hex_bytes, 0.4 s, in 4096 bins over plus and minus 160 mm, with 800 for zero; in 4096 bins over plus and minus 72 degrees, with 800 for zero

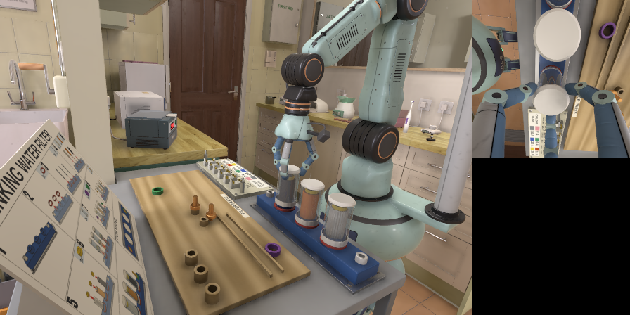R 153 241 649, 0 100 1, -100 0 -6, 48, tips 0 -32 146, 27 17 146, -28 15 146. Base. Camera 382, 2 31 95, 100 -6 0

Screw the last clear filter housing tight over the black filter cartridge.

7FE7FF8057FA800D6DC4A80080080080F7FD80B800800800800800800
